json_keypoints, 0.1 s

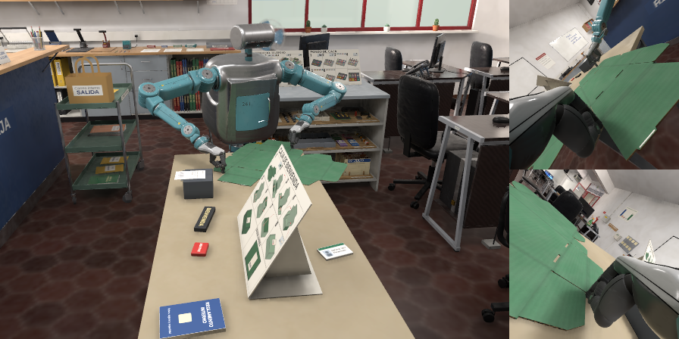R 514 -357 11, 30 13 -95, 87 38 33, 0, tips 21 44 80, 17 47 124, 6 44 75. L 410 83 8, 13 -24 -96, -44 86 -27, 0, tips 21 -44 81, 18 -47 124, 6 -44 75. Base. Camera 2019 -1055 715, -80 46 -39, 50 87 0
{"right": {"points": [477.6, -371.9, 124.5, 504.9, -360.4, 7.8, 522.3, -352.9, 14.3], "thumb": [21.2, 44.0, 80.4], "index": [17.3, 46.9, 124.1], "middle": [5.9, 43.7, 74.7]}, "left": {"points": [394.9, 112.3, 123.3, 405.6, 91.9, 5.2, 414.4, 74.8, 10.6], "thumb": [21.5, -44.1, 80.8], "index": [17.5, -46.9, 123.9], "middle": [6.1, -43.7, 74.7]}, "base": [0.0, 0.0, 0.000]}

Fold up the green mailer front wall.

{"right": {"points": [457.9, -378.1, 123.5, 484.5, -365.0, 6.8, 501.3, -356.4, 13.3], "thumb": [21.3, 44.6, 80.4], "index": [16.7, 48.5, 124.4], "middle": [6.0, 43.7, 75.5]}, "left": {"points": [414.0, 114.6, 125.3, 425.8, 94.7, 7.2, 435.4, 78.1, 12.6], "thumb": [21.4, -44.2, 80.8], "index": [16.6, -50.7, 125.8], "middle": [6.6, -43.3, 74.9]}, "base": [-0.1, -0.1, 0.000]}
